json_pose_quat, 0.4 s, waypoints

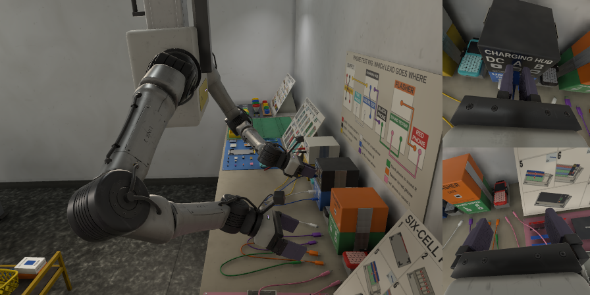R 333 -361 178, 90 0 -44, 0 -100 0, 94. L 463 79 138, 90 -1 -44, -1 -100 0, 15. Base. Camera 218 -995 681, -8 93 -37, 100 6 -6
{"right": {"position": [0.333, -0.361, 0.178], "rotation": [0.001, -0.848, 0.000, -0.531], "gripper": 0.094}, "left": {"position": [0.463, 0.079, 0.138], "rotation": [0.003, 0.848, -0.004, 0.531], "gripper": 0.015}, "base": [0.000, 0.000, 0.000]}

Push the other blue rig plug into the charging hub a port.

{"left": {"position": [0.478, 0.079, 0.142], "rotation": [0.001, 0.842, -0.006, 0.540], "gripper": 0.000}}
